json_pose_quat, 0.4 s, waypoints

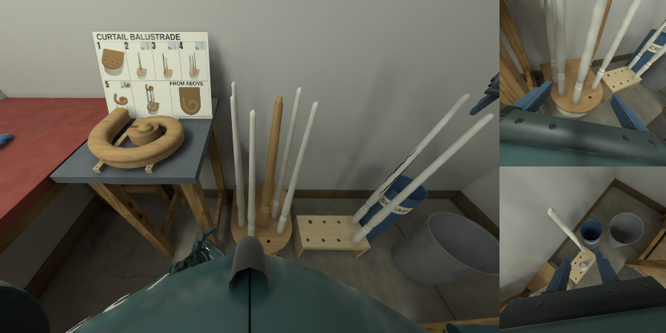R 518 -616 814, 38 -32 -87, -64 -77 0, 46. L 386 93 360, 72 -50 -48, -57 -82 -1, 110. Base. Head 0 46. Camera 110 0 1037, 70 0 -72, 0 -100 0
{"right": {"position": [0.518, -0.616, 0.814], "rotation": [0.087, 0.909, -0.328, 0.242], "gripper": 0.046}, "left": {"position": [0.386, 0.093, 0.360], "rotation": [0.149, 0.818, -0.261, 0.490], "gripper": 0.110}, "base": [0.000, 0.000, 0.000], "head": [0.000, 0.798]}

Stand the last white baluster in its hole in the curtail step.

{"right": {"position": [0.517, -0.617, 0.771]}}
